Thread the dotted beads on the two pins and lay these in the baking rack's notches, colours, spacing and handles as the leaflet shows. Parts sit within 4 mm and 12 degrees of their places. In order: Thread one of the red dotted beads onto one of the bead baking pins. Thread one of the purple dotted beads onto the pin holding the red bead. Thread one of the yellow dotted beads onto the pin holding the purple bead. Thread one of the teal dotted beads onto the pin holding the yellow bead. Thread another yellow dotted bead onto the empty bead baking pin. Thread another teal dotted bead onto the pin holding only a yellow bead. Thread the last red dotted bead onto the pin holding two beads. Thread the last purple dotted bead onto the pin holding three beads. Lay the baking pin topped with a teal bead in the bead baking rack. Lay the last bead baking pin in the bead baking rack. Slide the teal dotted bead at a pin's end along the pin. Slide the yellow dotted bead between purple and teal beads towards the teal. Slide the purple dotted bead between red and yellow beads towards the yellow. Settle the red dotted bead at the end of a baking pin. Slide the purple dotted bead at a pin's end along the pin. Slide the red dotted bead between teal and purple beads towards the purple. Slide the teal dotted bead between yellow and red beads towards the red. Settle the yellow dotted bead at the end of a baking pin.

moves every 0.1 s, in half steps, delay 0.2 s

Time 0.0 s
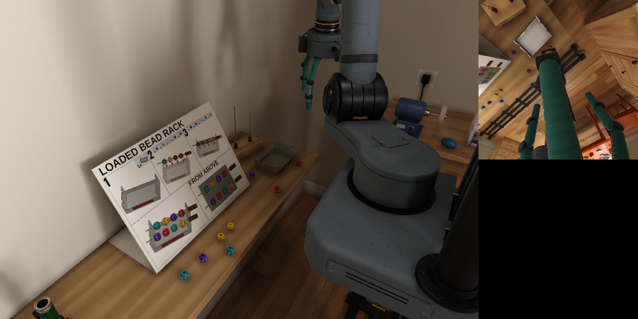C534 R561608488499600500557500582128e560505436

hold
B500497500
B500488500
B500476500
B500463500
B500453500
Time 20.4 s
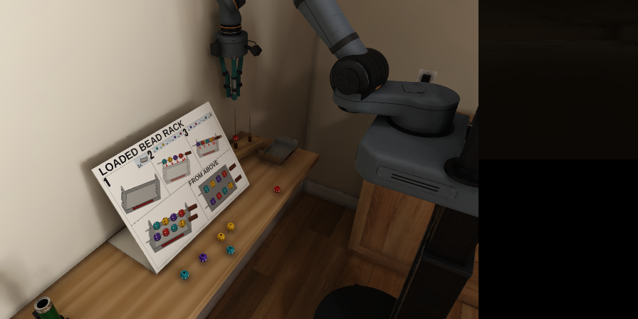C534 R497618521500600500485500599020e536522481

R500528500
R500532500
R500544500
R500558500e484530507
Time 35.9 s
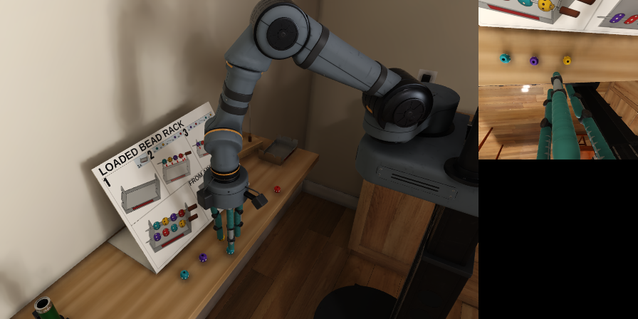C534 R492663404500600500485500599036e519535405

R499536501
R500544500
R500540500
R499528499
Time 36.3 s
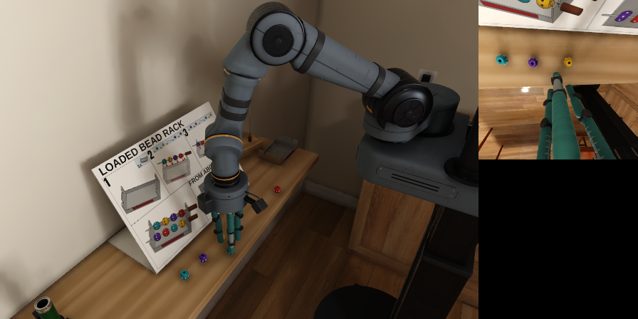C534 R492667404500600500485500599036e516539406

R499514499
R500504500
hold
R500498500500500500479
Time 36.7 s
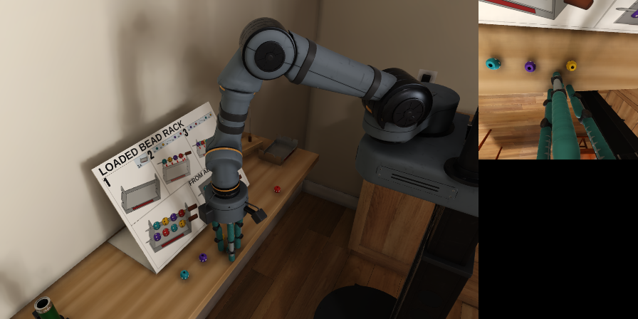C534 R492674404500600500485500599036e514544405

R500500500
hold
hold
hold
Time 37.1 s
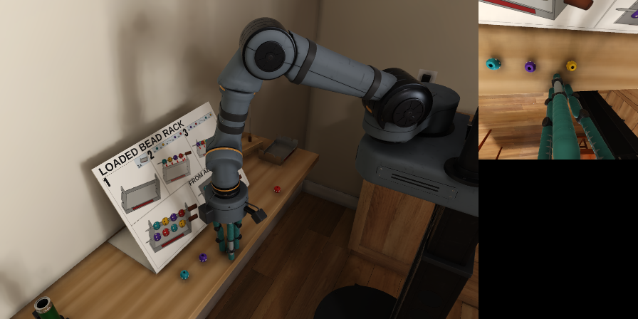C534 R492674404500600500485500599023e514544405

hold
R500500500500500500492
hold
R500498500
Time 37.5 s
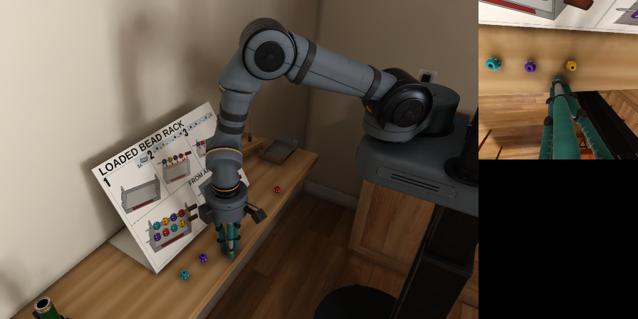C534 R492674404500600500485500599020e514544405

R500490500500500500504
R503476503
R504458516
R505444531
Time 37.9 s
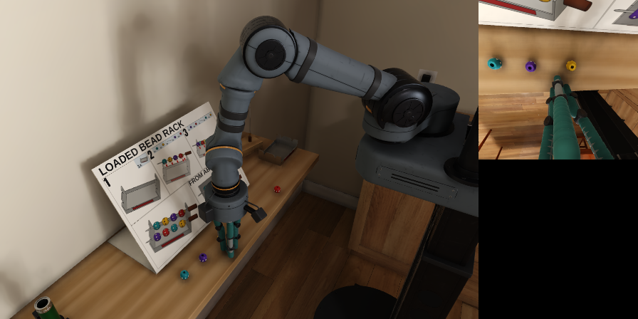C534 R492672404500600500485500599019e514543405

R510440555
R512444578
R514446588
R512446589
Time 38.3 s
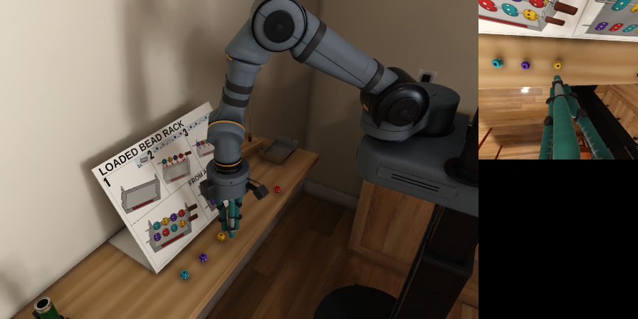C534 R494660413500600500485500599019e518533411

R512448589e534462557
R512450589
R512450589
R511454593
